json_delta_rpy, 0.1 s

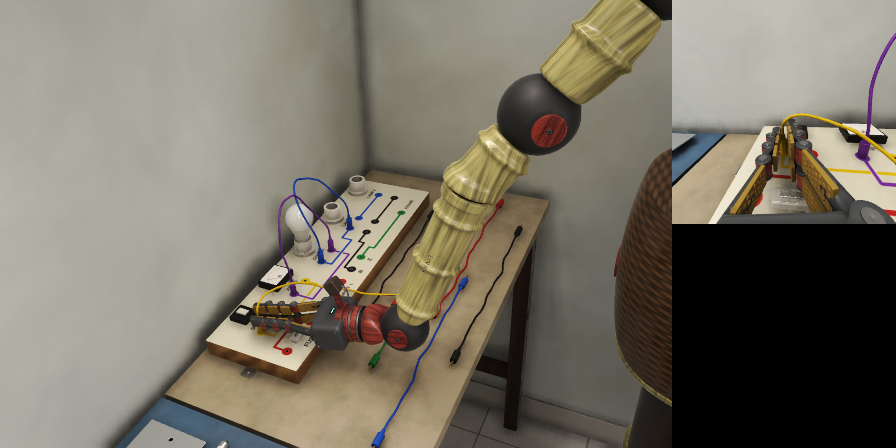R 761 285 72, 98 12 -16, 13 -99 0, 9. Base. Camera 145 1004 878, 43 -71 -55, -88 -46 -9

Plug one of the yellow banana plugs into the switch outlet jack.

{"arm": {"position": {"x": 2.5, "y": 0.9, "z": 4.1}, "rotation": {"roll": -0.1, "pitch": 0.1, "yaw": -0.1}, "grip": 0.15}}
